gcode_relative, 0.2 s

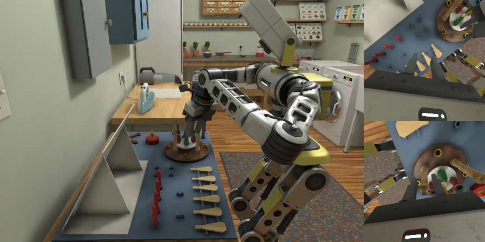R 382 -2 115, -1 0 -100, 100 1 -1, 36. L 413 195 218, 22 -26 -94, -77 -64 0, 33. Base. Camera 461 1005 562, -1 -94 -35, -100 1 0

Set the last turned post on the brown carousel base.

T1 G91 G1 X-0.1 Y0.0 Z19.4
